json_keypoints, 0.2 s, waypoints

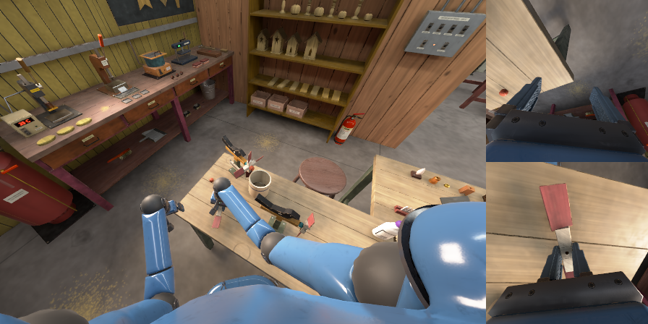R 504 43 52, 3 13 -99, 34 93 13, 23. L 491 278 110, 29 4 -96, -20 98 -2, 94. Base. Camera 107 -13 877, 64 -11 -76, -17 -99 0
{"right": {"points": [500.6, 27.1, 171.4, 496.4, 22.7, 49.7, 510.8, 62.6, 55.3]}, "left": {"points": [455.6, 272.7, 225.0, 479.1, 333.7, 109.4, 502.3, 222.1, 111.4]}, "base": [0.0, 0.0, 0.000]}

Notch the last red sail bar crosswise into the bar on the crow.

{"right": {"points": [457.2, -11.7, 177.6, 457.5, 0.3, 57.0, 467.9, 31.5, 64.9]}, "left": {"points": [455.3, 272.4, 225.2, 478.8, 333.5, 109.7, 502.1, 221.9, 111.6]}}
